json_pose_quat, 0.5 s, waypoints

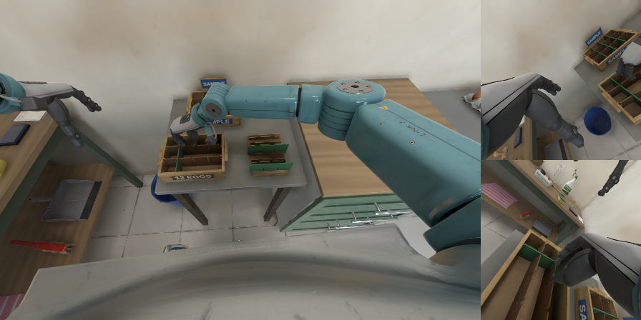R 483 129 47, 4 9 -99, 27 96 10, 16, tips 16 31 125, 21 63 125, 4 63 126. L 451 334 203, 0 0 -100, -100 0 0, 96, tips 15 12 123, 21 -106 124, 4 -106 125. Camera 117 -8 517, 51 -6 -86, -12 -99 0
{"right": {"position": [0.483, 0.129, 0.047], "rotation": [0.015, 0.138, 0.989, 0.048], "gripper": 0.016, "thumb": [0.016, 0.031, 0.125], "index": [0.021, 0.063, 0.125], "middle": [0.004, 0.063, 0.126]}, "left": {"position": [0.451, 0.334, 0.203], "rotation": [0.000, 0.707, -0.707, 0.000], "gripper": 0.096, "thumb": [0.015, 0.012, 0.123], "index": [0.021, -0.106, 0.124], "middle": [0.004, -0.106, 0.125]}}

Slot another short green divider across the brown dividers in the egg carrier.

{"right": {"position": [0.478, 0.007, 0.048], "rotation": [0.020, 0.414, 0.909, 0.045], "gripper": 0.017}, "left": {"position": [0.451, 0.333, 0.203]}}
